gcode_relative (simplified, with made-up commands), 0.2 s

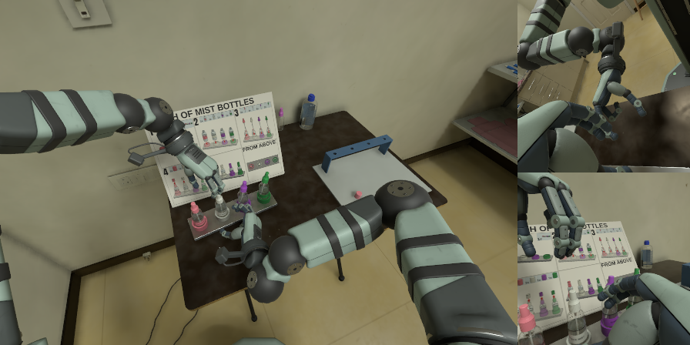R 440 74 133, 48 70 -53, 87 -45 20, 56, tips 13 5 104, 20 74 105, 5 74 105, -8 34 55. L 480 131 213, -1 1 -100, 43 90 0, 43, tips 12 -12 104, 20 -67 105, 5 -67 105, -8 -34 55. Base. Head 0 48. Camera 134 -1 661, 67 0 -75, 0 -100 0

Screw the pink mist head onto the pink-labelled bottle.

T1 G91 G1 X-0.1 Y30.2 Z-25.4 A9.7 B-0.3 C-8.7 S56.2
T2 G91 G1 X-0.1 Y0.8 Z0.0 A0.0 B0.0 C0.0 S43.2
